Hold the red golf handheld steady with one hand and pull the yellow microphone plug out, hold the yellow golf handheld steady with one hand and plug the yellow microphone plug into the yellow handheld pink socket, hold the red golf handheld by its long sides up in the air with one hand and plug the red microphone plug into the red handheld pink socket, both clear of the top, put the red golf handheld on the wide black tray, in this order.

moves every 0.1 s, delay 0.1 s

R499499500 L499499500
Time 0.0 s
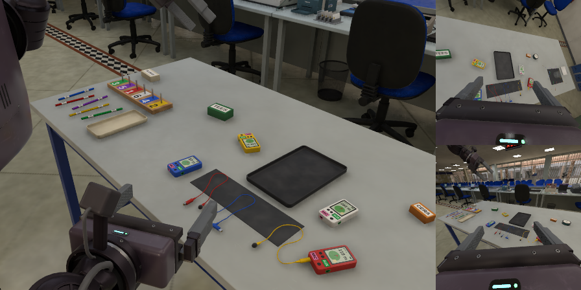C532 R489579347531517594595497469110e396572252 L495553468568573501541463417110e383520498

R500502500499500500500 L505505497499501500500
R502506500496501501500 L514513493496503501500
R505510500493503502500 L526523488494505502500
R508513501491504503500 L537531483492507502500
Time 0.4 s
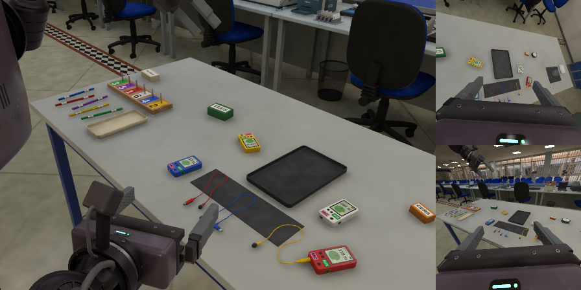C532 R490581347533522592594497467110e398572251 L502559465567574495538460417110e390520501

R510515501490504503500 L541536479491508502500
R510517500489504503496 L541537478492508502497
R509518500488505504500 L540537476492508501500
R509518500488506504489 L539536474493507501491
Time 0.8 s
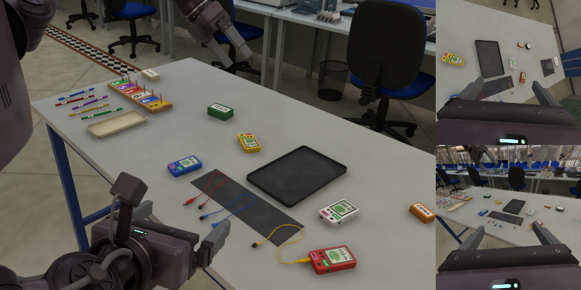C532 R495589348537539584592496461106e404573252 L521575456562575477530450418107e411529506

R511519500487506504500 L537536472495506501500
R512521501487507505490 L536536469497505500492
R514523501486508505500 L533536464500504498500
R515525502485510506490 L527535460503502497492
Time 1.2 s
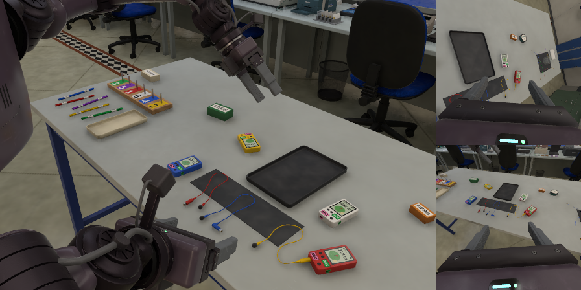C532 R502600349543560568587493451078e414576256 L538594440560574469523447418083e432548503

R516525502486511506500 L522532456507500497500e543537476
R515523503488511506489 L518529453511499498491e547532469
R514521503490511506500 L517528451513500499500e549531460
R513519504492511505496 L517528450514500501497e549527454
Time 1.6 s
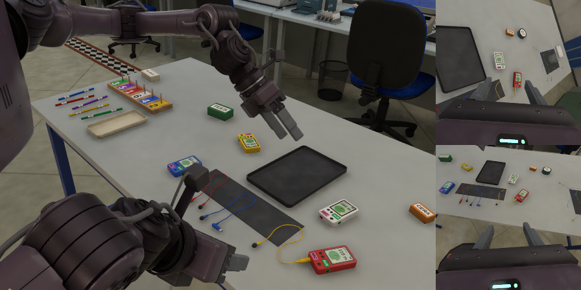C532 R509609350546573551580492440064e428580264 L546606423561576479522458412073e452563490

R512516505494511505500 L517527451514500503500
R510514506496511504500 L516526451515500504500
R510512506498512503500 L516527452516501505500
R509510507500512503500 L517529453516501506500
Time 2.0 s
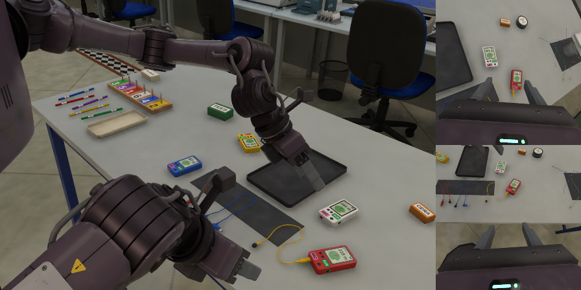C532 R514616353549579538569492428060e436583271 L554619402555583496524480405070e471569465

R509509510502513503500 L517533459514501506500
R510508512505515502500 L517538467511500504500
R508505512506514501500 L515536480508500502500
R505502510506511500500 L510529491504500501500
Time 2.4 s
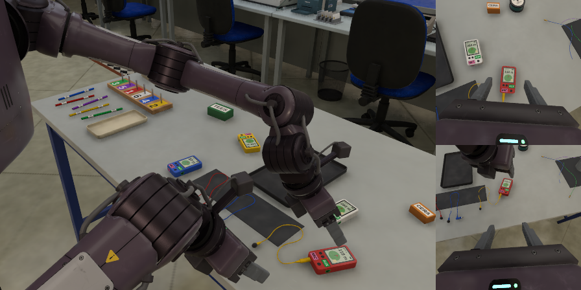C532 R519620357553579532552500415060e439587277 L562636387549587511524499403070e480569439

R503500507505507499500 L506517499501500500500
R500499504502503499500 L502506501
hold
hold
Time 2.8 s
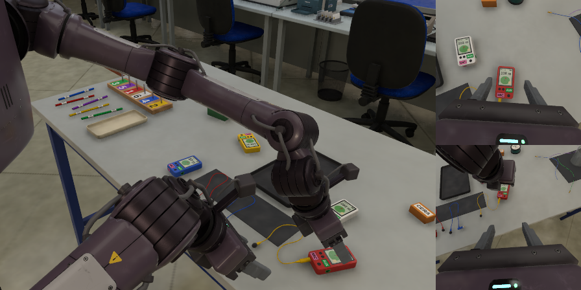C532 R520620359555577532547503412060e438588278 L564640386549587512524500403070e480570436

hold
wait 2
L497499501
R498499501
hold
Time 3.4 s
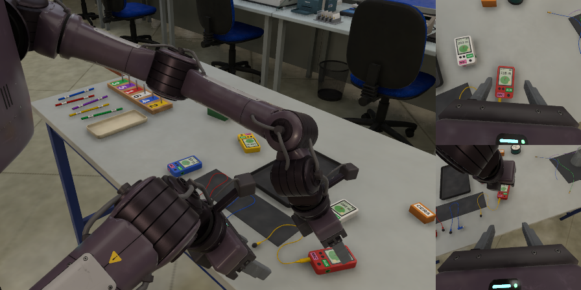C532 R520620359555577532547503412060e438588278 L564641386549587512524500403070e479570436

hold
R499499500 L500500501
L502507505
L505515509500500500496
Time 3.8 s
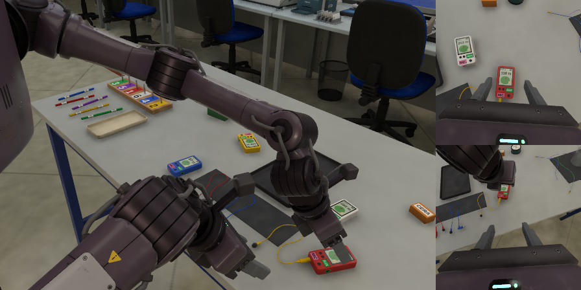C532 R519620359555577532547503412060e438588278 L564642387549587512524500403070e479570436

L509522508
L510524505
L508520502
L505512502
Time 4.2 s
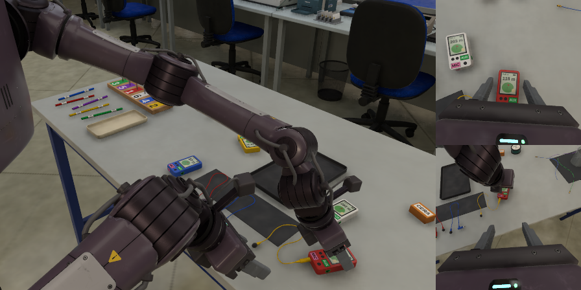C532 R520620359555577532547503412060e438588278 L569652390548587512524500403066e479572431

L501504501
hold
R499499501 L498499500
L499499501500500500460
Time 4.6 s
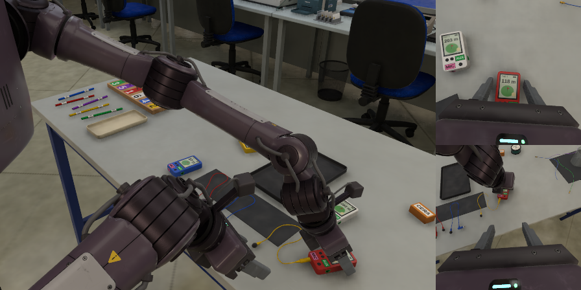C532 R519620359555577532547503412060e438588278 L570653390549587512524500403066e479572430

L499499501500500500460
L499498500500500500460
L498499500500500500460
L498499501500500500490
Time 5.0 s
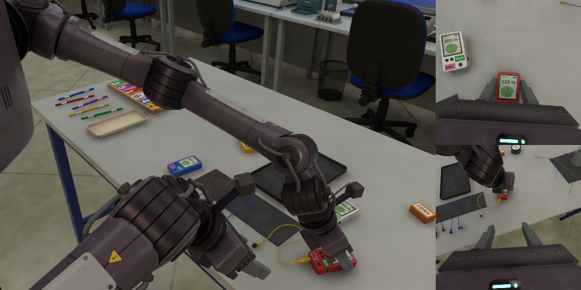C532 R520620359555577532547503412060e438588278 L570653390548587512524500403050e479572430

L498499501500500500490
L498499501500500500490
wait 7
L498498501
hold
hold
hold
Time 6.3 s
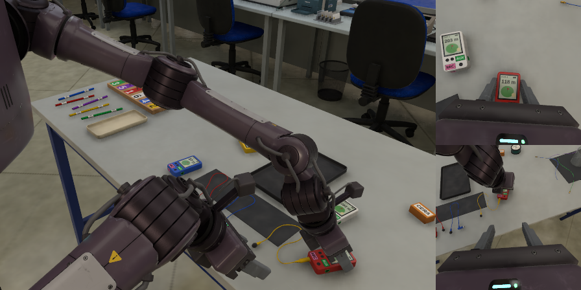C532 R520620359555577532547503412060e438588278 L570653390548587512524500403049e479572430

L498485501499500500500
R499500503501502500497 L497472500497500499500
R500502511504506502500 L493468498490499496500
R501505519507510504500 L487473496483498493500
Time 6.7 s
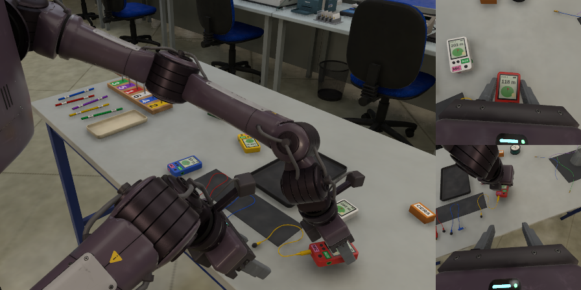C532 R520621362556577532541508409057e439589280 L568643389552585504525489404049e479571439

R501507524509512505485 L480487497475498494500
R501508526510514504473 L474500496469499497500
R496503527512514503500 L469500498468499504500
R492498525513514503497 L466494499471500511500
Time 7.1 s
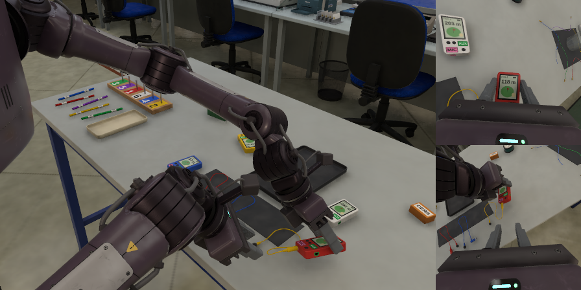C532 R520623372557575533524523406030e439594288 L558641388554580473527454415049e468577462

R499504522511510502500 L471493499478501512500
R509514519508506501500 L480497499486501509500
R514519514504503500500 L490500499493501506500
R514517510
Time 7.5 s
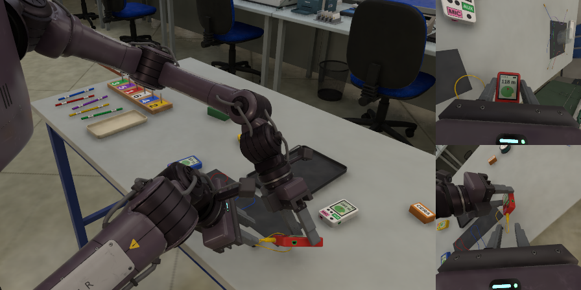C532 R524629382559573535512535407027e439597292 L549640388542578454533439428049e463579469

R509510504 L499499500
R502502501
hold
R498499499
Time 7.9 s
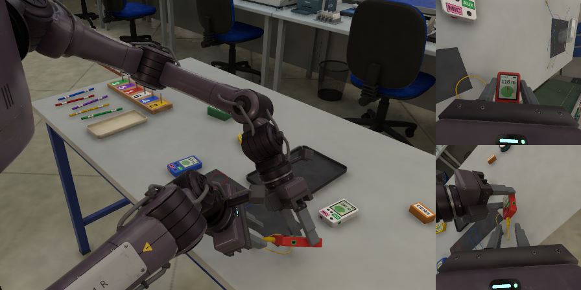C532 R525631383559573535513535407027e440596293 L549640388542578454533439428049e463579469

hold
hold
L500499498
L500499498
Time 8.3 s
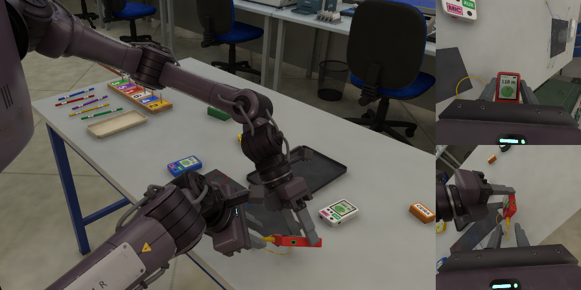C532 R525631383559573535513535407027e440596293 L550640388542578454533439428049e463579469

R499499499
hold
hold
R505508503500501500496
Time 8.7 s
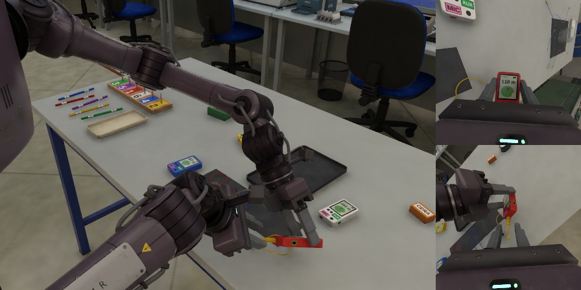C532 R525631383559573535513535407027e440596293 L550640387542578454533439428049e463579469

R511515507500501501493
R511515508
R508510505
R504505502
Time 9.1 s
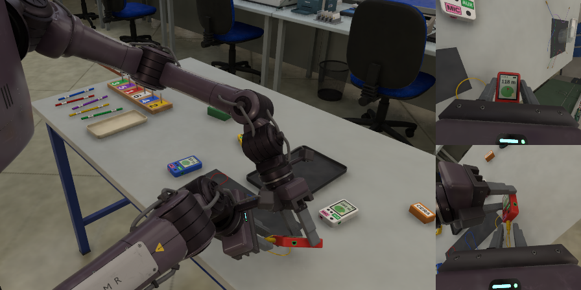C532 R530637386559573534511535407020e443596297 L550640388542578454533439428049e463579469

hold
hold
R498499499501501500480
R499499499
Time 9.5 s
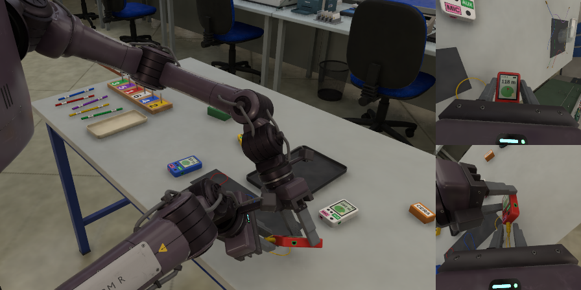C532 R530638386559573535511535407008e443596297 L550640387542578454533439428049e463579469

R499499499500500500500
hold
hold
hold
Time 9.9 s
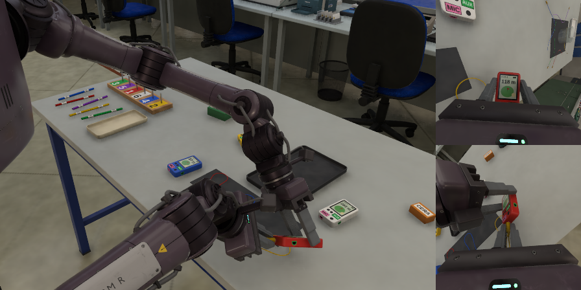C532 R530638386559573535511535407008e443596297 L550640387542578454533439428049e463579469

hold
hold
hold
R498498499
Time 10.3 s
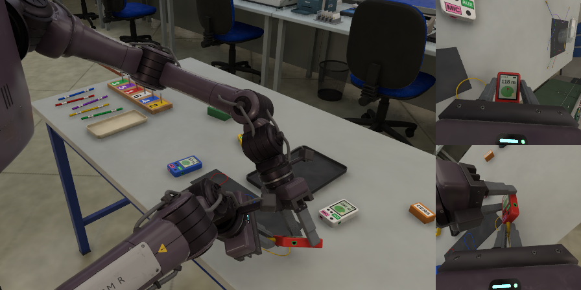C532 R530638386559573535511535407008e443596297 L550640387542578454533439428049e463579469

hold
hold
hold
R496498499 L499499500
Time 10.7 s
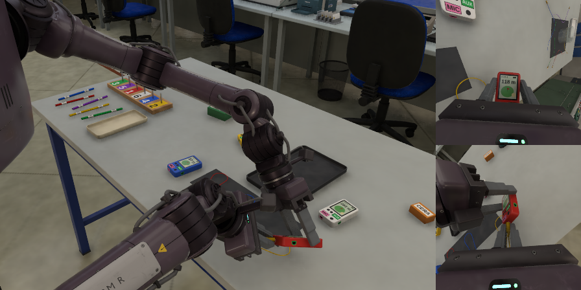C532 R530638386559573535511535407008e443596297 L549640387542578454533439428049e463579469

R494498498e496503500
R491497498
R488496497
R485495497 L501499501
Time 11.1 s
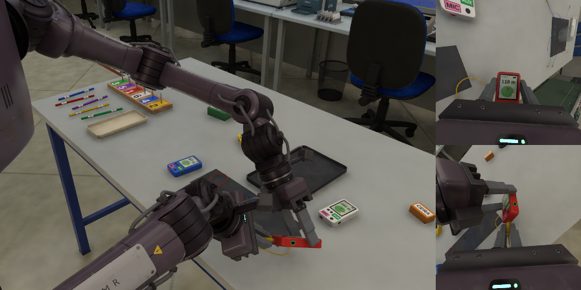C532 R527637385559573535511535407008e441597296 L550640388542578454533439428049e463579469

R486496496
R491497498
hold
hold
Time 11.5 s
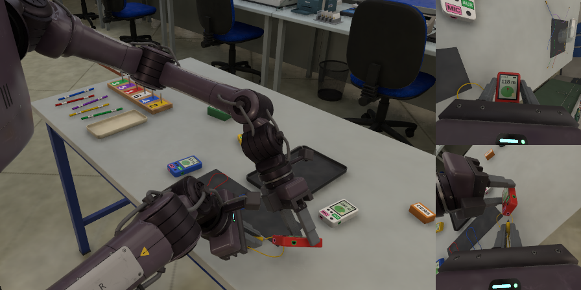C532 R524636385559573535511535407008e439598294 L549640387542578454533439428049e463579469

hold
R495498498 L496499502501503498500
R491497497 L492499506504508495500
R489497497 L486499512507515492500
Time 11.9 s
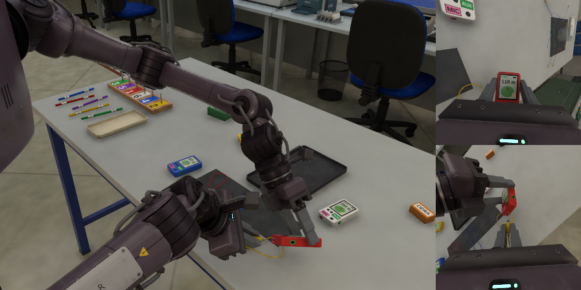C532 R522635384559573535511535407008e438598293 L548640389542578453524441423049e462578471

R490497498 L480500516510521490500
R492498498 L477501520512525489500
R493498498499500500500 L476501520513526488500
R494499498 L475500521512527488500
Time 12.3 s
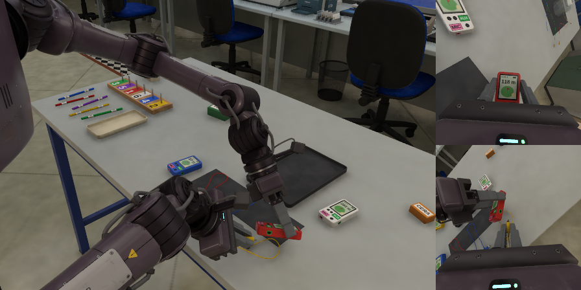C532 R519635383559573534511534407008e437598292 L539641397539579453488454412049e458573480

R496499498 L472500521512528489500
R498500499499499501500 L468501522511528491500
R500500500 L464501523511529492500
R503501500498499501500 L457501525510530494500
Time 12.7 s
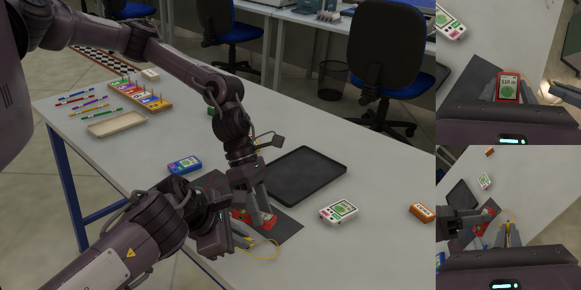C532 R518635383558574534512533406008e437598292 L526641407530582452446474420049e451566490

R504503500 L451501527508530496500
R504502501498499500500 L449500528506529496500
R502501501 L448499530505528496500
R501500500499500500500 L449497531503527495500
